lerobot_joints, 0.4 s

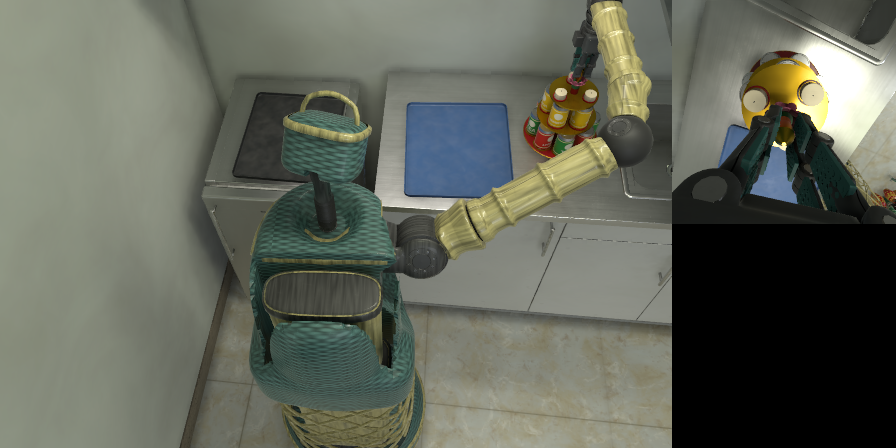R joints 155 60 21 78 -62 -89 87, 695 -701 298, 0 0 -100, -100 -5 0, 18. Torso joints 654. Base. Camera -721 -163 1602, 54 10 -83, 7 -99 -8
{"j1.pos": 154.8, "j2.pos": 60.0, "j3.pos": 21.1, "j4.pos": 78.0, "j5.pos": -62.2, "j6.pos": -89.2, "j7.pos": 86.9, "grip.pos": 16, "t1.pos": 654.0, "forward.pos": 0.0, "left.pos": 0.0, "turn_left.pos": 0.0}

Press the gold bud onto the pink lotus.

{"j1.pos": 154.7, "j2.pos": 60.3, "j3.pos": 20.8, "j4.pos": 78.4, "j5.pos": -62.3, "j6.pos": -88.6, "j7.pos": 87.0, "grip.pos": 0, "t1.pos": 654.0, "forward.pos": 0.0, "left.pos": 0.0, "turn_left.pos": 0.0}
